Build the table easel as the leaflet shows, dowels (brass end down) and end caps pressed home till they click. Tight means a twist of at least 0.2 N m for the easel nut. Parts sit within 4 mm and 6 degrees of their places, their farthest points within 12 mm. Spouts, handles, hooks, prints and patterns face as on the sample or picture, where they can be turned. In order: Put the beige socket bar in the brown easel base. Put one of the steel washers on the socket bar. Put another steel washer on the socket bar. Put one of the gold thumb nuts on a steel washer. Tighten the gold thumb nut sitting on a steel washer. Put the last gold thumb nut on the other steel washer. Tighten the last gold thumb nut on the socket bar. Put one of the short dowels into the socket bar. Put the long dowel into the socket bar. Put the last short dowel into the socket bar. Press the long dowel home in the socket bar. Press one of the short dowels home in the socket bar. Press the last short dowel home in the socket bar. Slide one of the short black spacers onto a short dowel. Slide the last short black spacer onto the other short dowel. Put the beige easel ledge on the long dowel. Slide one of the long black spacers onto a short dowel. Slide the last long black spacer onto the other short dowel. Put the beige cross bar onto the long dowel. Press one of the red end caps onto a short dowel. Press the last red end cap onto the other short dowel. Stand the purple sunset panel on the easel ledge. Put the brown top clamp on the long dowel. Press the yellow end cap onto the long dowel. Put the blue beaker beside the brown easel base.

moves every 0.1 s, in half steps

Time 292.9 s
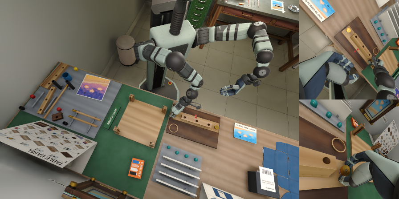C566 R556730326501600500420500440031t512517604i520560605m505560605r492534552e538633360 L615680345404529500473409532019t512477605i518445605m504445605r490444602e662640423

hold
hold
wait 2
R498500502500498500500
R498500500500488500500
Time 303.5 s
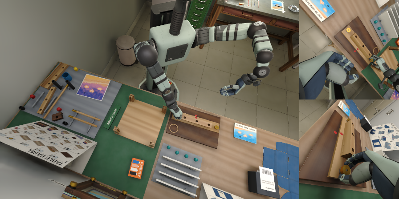C566 R556730325500600500575500433023t513521605i520557605m505556605r492534555e505621356 L615680345404529499473409532019t512477605i518445605m503445605r490444602e662640423

R500498500498458498500t500502500i499499500m500499500
R498500500500502498500t500507498i499498499m500498499
R498500502502544500500t501510497i500498498m500498498r500500498
R499500504502574502500t500507498i500498499m500498499e551494509
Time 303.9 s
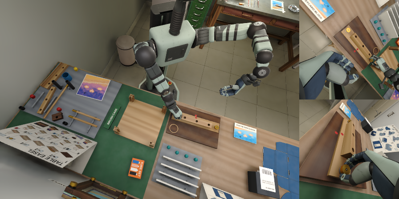C566 R556730325501600500573500431020t512523604i520556605m505555605r492534555e503621356 L614680345404529500472409532019t512477605i518445605m503445605r490444602e662640423

R500500502500590502500t501508498i500495499m500497499r500500498e553512497
R500498502500596500500t502509498i499494499m500496499r500500498e563526491
R498496500500600500500t503511498i499494499m500495498r500500498e589524503
R498496500498606500500t504512497i499494499m500495498r500500498
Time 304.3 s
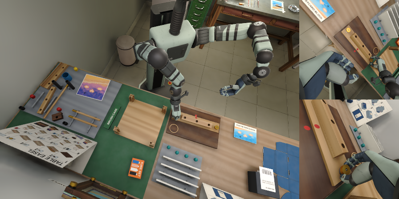C566 R556730325501600501504501400019t511522604i520555605m505554605r492534552e516624356 L615680345404529500472409532019t512477605i518445605m504445605r490444602e662640423

R498496502498602502500r500500498
R497496504498578502500t505513497r500500498
R498498502500552500500
R498498502500540500500t506512497r500500498
